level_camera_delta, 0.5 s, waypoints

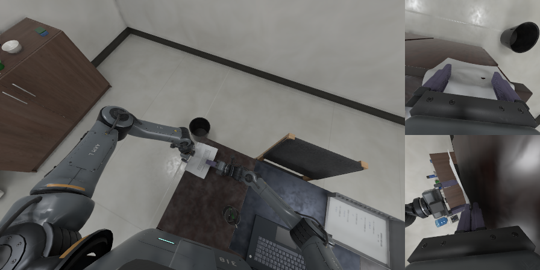R 38 869 149, -81 45 38, 41 89 -19, 6. L -90 895 207, 0 100 0, 42 0 91, 94. Base. Head 15 69. Camera 1656, 0 93 36, 100 0 0

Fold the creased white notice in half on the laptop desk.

R500500500500500500494 L504513498500500500500 E500500
